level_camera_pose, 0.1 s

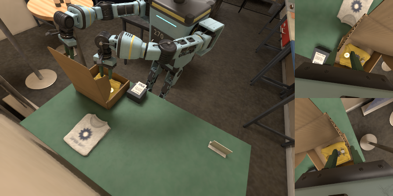R -427 594 721, -15 98 -14, -74 -2 68, 40. L -180 600 574, -5 98 -19, -95 1 32, 40. Base. Camera 900, 8 81 58, 99 -10 0
R393649430485598486426498568040 L455650394495598481405501532040 B500500500

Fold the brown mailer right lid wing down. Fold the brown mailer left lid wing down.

R394649432484597483426500568036 L456651395493597478405500532038
